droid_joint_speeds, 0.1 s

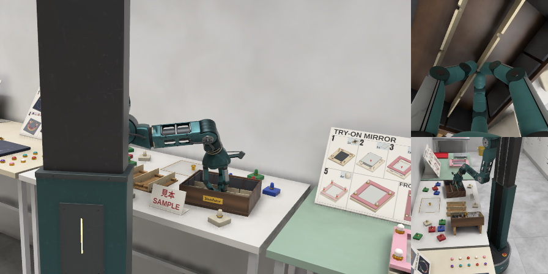R joints 87 4 95 37 -75 109, 166 -378 47, 0 -14 -99, -94 35 -5, 4, tips 0 -13 153, 8 5 152, -8 5 151. Torso joints 823. Base. Camera -1104 -286 538, 97 -3 -23, -1 -100 6

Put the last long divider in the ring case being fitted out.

[-0.01, 0.00, 0.53, -0.07, -0.41, 0.32, 0.89, 0.000, -0.053, 0.008, 0.078, 0.045, 0.007, -0.068, 0.045, 0.017, 0.000, 0.000, 0.000, 0.00]
